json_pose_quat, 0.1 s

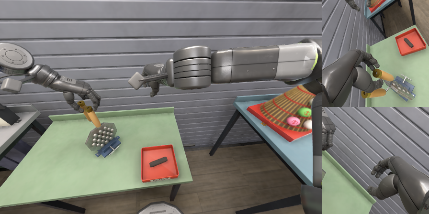R 451 0 404, 36 19 -91, 85 33 41, 30, tips 15 24 125, 24 69 125, 6 69 125, -10 40 66, -22 39 59. L 453 251 326, 0 1 -100, -31 95 1, 32, tips 16 -23 125, 24 -70 126, 6 -70 125, -10 -40 66, -22 -40 58. Base. Camera 97 -6 626, 74 -8 -66, -10 -100 1
{"right": {"position": [0.451, 0.000, 0.404], "rotation": [0.100, 0.549, 0.809, 0.183], "gripper": 0.030, "thumb": [0.015, 0.024, 0.125], "index": [0.024, 0.069, 0.125], "middle": [0.006, 0.069, 0.125], "ring": [-0.010, 0.040, 0.066], "little": [-0.022, 0.039, 0.059]}, "left": {"position": [0.453, 0.251, 0.326], "rotation": [0.001, 0.155, -0.988, -0.004], "gripper": 0.032, "thumb": [0.016, -0.023, 0.125], "index": [0.024, -0.070, 0.126], "middle": [0.006, -0.070, 0.125], "ring": [-0.010, -0.040, 0.066], "little": [-0.022, -0.040, 0.058]}, "base": [0.000, 0.000, 0.000]}

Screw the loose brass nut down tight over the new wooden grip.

{"right": {"position": [0.451, -0.001, 0.404], "thumb": [0.015, 0.023, 0.125], "little": [-0.021, 0.039, 0.059]}, "left": {"position": [0.453, 0.250, 0.326], "rotation": [-0.002, 0.357, -0.934, -0.002], "ring": [-0.010, -0.041, 0.066], "little": [-0.021, -0.040, 0.059]}}
